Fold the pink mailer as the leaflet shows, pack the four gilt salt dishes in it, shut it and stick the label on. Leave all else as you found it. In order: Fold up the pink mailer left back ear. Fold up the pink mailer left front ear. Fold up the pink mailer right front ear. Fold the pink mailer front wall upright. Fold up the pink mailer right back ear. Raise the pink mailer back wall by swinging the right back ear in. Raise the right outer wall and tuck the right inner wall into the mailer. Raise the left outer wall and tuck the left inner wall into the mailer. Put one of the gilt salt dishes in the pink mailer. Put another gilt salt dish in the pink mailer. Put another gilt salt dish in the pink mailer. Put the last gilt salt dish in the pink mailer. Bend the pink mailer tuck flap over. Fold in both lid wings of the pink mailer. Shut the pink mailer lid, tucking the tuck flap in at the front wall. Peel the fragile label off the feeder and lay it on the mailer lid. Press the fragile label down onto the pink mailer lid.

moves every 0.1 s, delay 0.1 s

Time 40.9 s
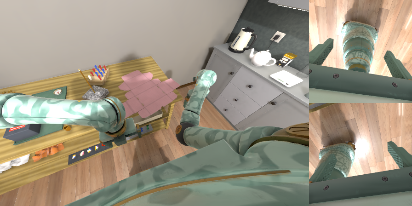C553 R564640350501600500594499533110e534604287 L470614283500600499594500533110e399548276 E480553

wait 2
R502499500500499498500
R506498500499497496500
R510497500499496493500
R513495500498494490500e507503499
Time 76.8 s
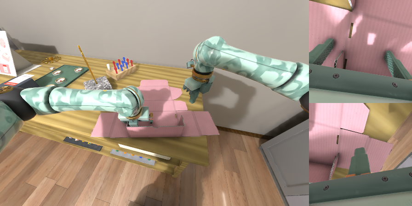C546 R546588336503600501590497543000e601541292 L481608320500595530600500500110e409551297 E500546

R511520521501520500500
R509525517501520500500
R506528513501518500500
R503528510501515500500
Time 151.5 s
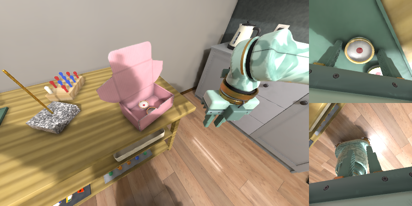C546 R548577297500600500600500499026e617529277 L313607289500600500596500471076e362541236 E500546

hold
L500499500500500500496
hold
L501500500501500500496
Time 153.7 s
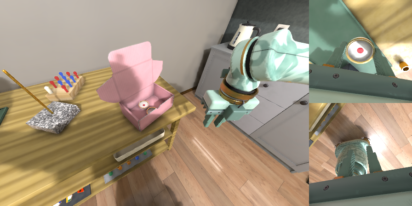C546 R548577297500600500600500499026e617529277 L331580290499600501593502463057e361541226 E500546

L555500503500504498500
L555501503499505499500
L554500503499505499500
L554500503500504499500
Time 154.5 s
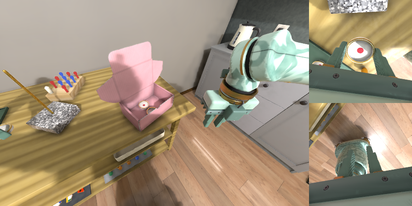C546 R548577297500600500600500499026e617529277 L378580292499600501588501452057e362542222 E500546

L554500503500504499500
L555500503500505499500
L555500503500505499500
L554500503500504499500e505487535
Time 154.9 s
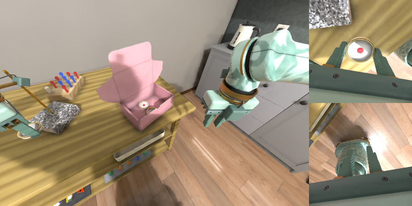C546 R548577297500600500600500499026e617529277 L401581294499600500584501446057e362539232 E500546

L555500502500504499500e508483539
L555500502500504499500e511481541
L554500503500504499500
L554500503499504499500
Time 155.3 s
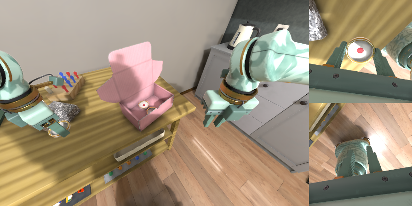C546 R548577297500600500600500499026e617529277 L424581295499600501581501442057e366532249 E500546

L555500502499505498500
L554500505500504498500
L553499510500504499500
L551499517500504499500
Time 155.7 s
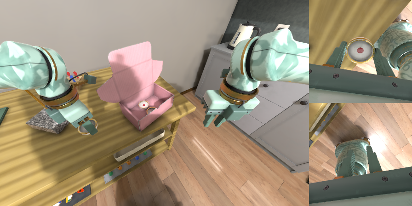C546 R548576297500600500600500499026e617529277 L450581298499600500577500436057e382523274 E500546

L548498524500504499500
L543497530500504499500
L539496535501505499500
L536496539501505499500
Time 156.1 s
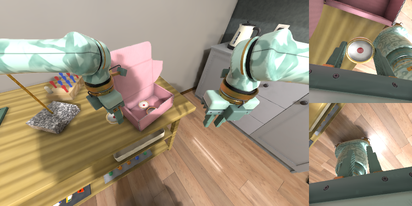C546 R548577297500600500600500499026e617529277 L467580309500600499573500432057e395521286 E500546

L534498540501504500500
L530508535501503500500
L524518527
L513515516501501499500
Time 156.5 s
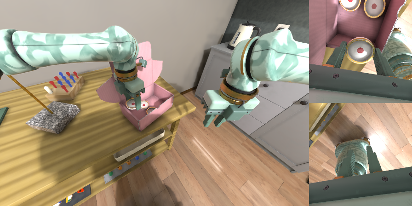C546 R548577297500600500600500499026e617529277 L481583326500600500569500428057e414524297 E500546

hold
hold
hold
L501523499
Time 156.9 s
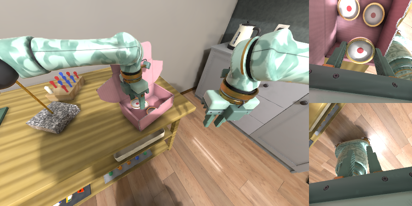C546 R548576297500600500600500499026e617529277 L482584327500600501569500428057e415525298 E500546

L502546499
L501548499
L500538499500500500500
L500526499
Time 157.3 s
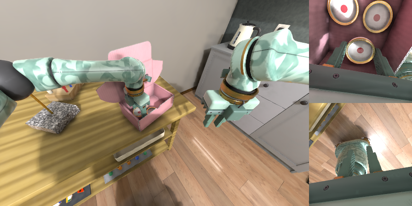C546 R548577297500600500600500499026e617529277 L483601327500600500569500428057e416535299 E500546

L500518500
L500509500
hold
hold
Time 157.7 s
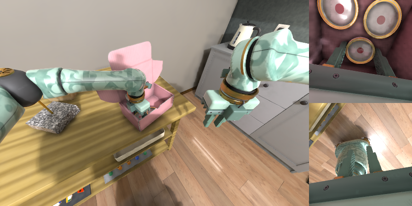C546 R548577297500600500600500499026e617529277 L483608327500600500569500428057e416540299 E500546

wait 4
L499499500
hold
hold
hold
L500499499500500500510
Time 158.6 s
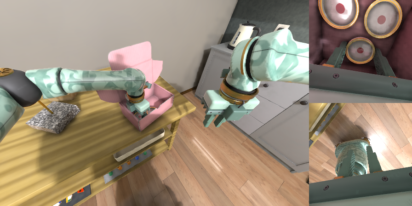C546 R548577297500600500600500499026e617529277 L483608327500600500569500428057e416540299 E500546

hold
hold
hold
L500487500
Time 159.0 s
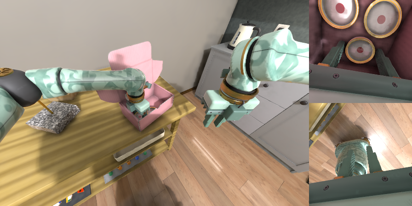C546 R548577297500600500600500499026e617529277 L483608327500600500569500428067e416540299 E500546

L500465499
L499449497
L497446495
L490455486
